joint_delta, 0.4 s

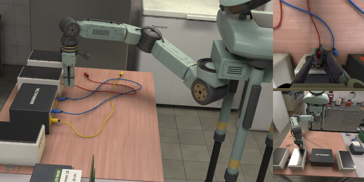R joints 50 105 -83 76 103 -101 26, 801 -108 55, 0 0 -100, -4 100 0, 12. Torso joints 573. Base. Camera 555 1447 857, -2 -88 -47, -100 -2 8

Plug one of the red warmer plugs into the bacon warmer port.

R491503492485495518495488
